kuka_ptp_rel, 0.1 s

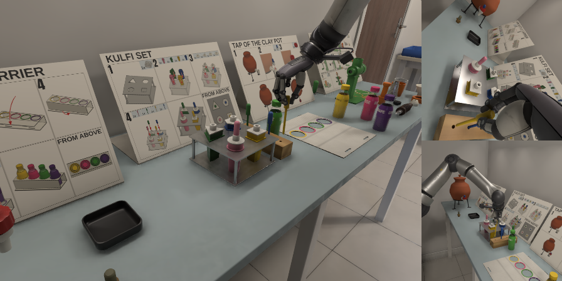R joints 141 11 -63 102 -106 71 57, 385 -437 165, 0 0 -100, 92 40 0, 6, tips 13 27 104, 20 45 105, 5 47 105, -9 35 49. Torso joints 696. Base. Camera 382 286 399, 25 -85 -46, -96 -29 2

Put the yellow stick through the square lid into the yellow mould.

PTP_REL {A1 0.32, A2 -2.73, A3 0.67, A4 -0.24, A5 0.47, A6 0.46, A7 2.90}
GRIP(0.0)
